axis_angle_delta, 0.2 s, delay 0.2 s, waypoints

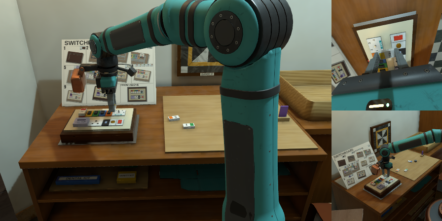R 492 450 880, 0 -1 -100, -98 -20 0, 42. Camera -379 145 1318, 88 11 -46, 12 -99 -1

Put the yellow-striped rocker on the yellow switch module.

position: 1.8 9.4 -1.0; rotation: 0.22 0.06 -0.97 3.2; gripper: 3.2
